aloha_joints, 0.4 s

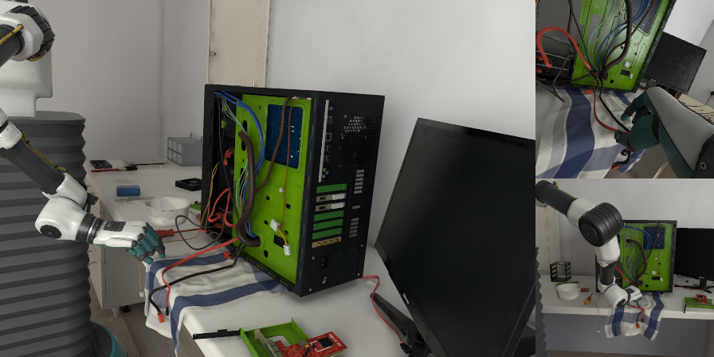R joints -53 57 100 104 41 -17, 234 -538 794, 61 -4 -80, 65 -56 52, 9, tips 15 29 125, 15 64 125, 6 44 74, -10 40 66, -21 39 60. Torso joints 404. Camera -17 -1414 1188, 52 83 -21, 85 -52 6
[-0.931, 0.992, 1.741, 1.813, 0.709, -0.300, 0.10, 0.015, 0.029, 0.125, 0.015, 0.064, 0.125, 0.006, 0.044, 0.074, -0.010, 0.040, 0.066, -0.021, 0.039, 0.060, 0.404]

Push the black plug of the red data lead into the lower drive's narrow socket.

[-0.928, 1.061, 1.741, 2.036, 0.687, -0.314, 0.10, 0.015, 0.030, 0.125, 0.015, 0.063, 0.125, 0.006, 0.044, 0.073, -0.010, 0.040, 0.066, -0.021, 0.039, 0.060, 0.404]
